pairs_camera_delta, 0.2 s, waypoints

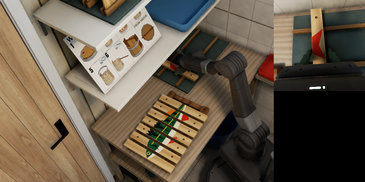R 266 -133 2017, -29 26 92, 62 -68 39, 57. Base. Camera 1604, -14 -59 -80

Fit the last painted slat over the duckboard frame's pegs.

position x=+0 y=+0 z=+0 rotation rx=+0.0 ry=-0.1 rz=+0.1 grip=-28
